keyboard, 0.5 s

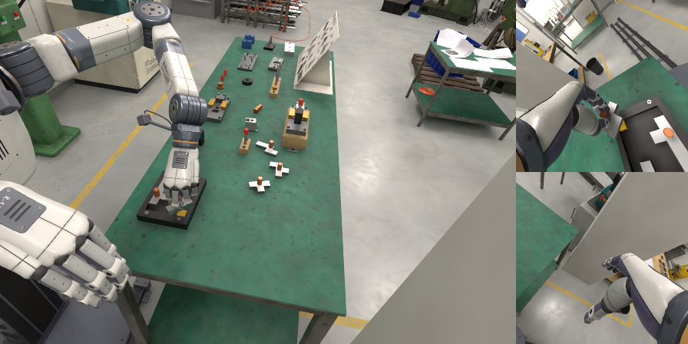R -196 362 197, 0 100 0, 99 0 -17, 96, tips 15 -12 123, 21 106 124, 4 106 125, -13 107 122, -28 104 102. L -150 578 507, 0 100 0, 6 0 100, 8, tips 15 -32 124, 23 -55 126, 6 -56 125, -9 -40 63, -19 -35 59. Camera 677, 6 68 73, 100 -9 0

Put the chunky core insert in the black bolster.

L> a24 f3 w64 q32 x8
